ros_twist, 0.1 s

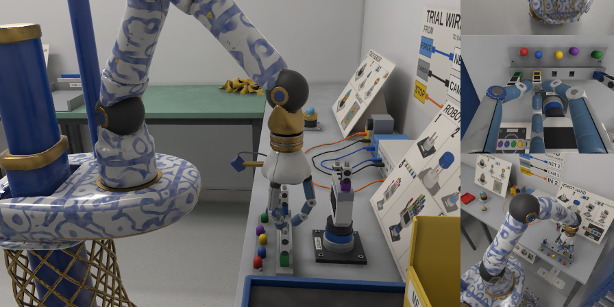R 432 -208 897, 0 0 -100, 55 83 0, 20, tips 0 -18 147, 15 9 147, -15 9 147. Base. Camera 378 -903 1311, -7 93 -37, 100 6 -4

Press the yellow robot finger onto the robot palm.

twist: {linear: {x: -0.005, y: 0.000, z: -0.002}, angular: {x: 0.00, y: 0.00, z: 0.00}}
gripper: {position: 0.020}
thumb: {thumb_x: 0.000, thumb_y: 0.000, thumb_z: 0.000}
index: {index_x: 0.000, index_y: 0.000, index_z: 0.000}
middle: {middle_x: 0.000, middle_y: 0.000, middle_z: 0.000}
cmd_vel: {linear: {x: 0.000, y: 0.000}, angular: {z: 0.00}}
